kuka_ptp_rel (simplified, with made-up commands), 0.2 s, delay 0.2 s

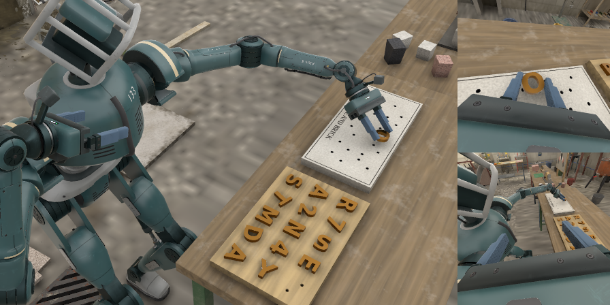R joints 78 43 -4 114 -50 93 -5, 279 -163 375, 2 93 -38, 99 4 13, 110. L joints 68 69 -63 59 -63 44 -45, 625 540 42, 79 -26 -55, -31 -95 0, 44. Torso joints 300. Base. Camera 928 -624 1020, -43 58 -69, 80 60 1

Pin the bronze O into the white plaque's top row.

L: PTP_REL {A1 -0.83, A2 0.28, A3 0.10, A4 0.37, A5 0.57, A6 -0.58, A7 -0.46}
L: GRIP(33.7)
